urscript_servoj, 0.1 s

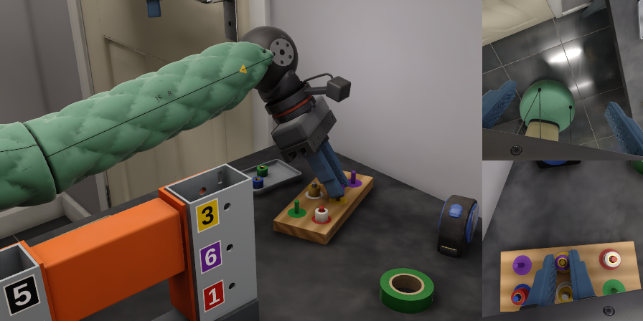R joints 34 33 -40 89 19 -82 61, 893 -315 46, 45 -23 -87, -47 -88 -1, 17. L joints 54 26 -61 116 64 -113 76, 642 0 254, 0 0 -100, 0 -100 0, 110. Torso joints 816. Camera 706 -1126 507, 5 89 -45, 100 -8 -4
servoj([0.5967, 0.5686, -0.7015, 1.5573, 0.3287, -1.4289, 1.0641]) # right
rq_move(216) # right
servoj([0.9503, 0.4456, -1.0594, 2.0186, 1.1191, -1.9693, 1.3335]) # left
rq_move(0) # left
set_torso([0.816])

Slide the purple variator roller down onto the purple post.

servoj([0.6095, 0.5773, -0.7080, 1.5721, 0.3414, -1.4466, 1.0692]) # right
rq_move(255) # right
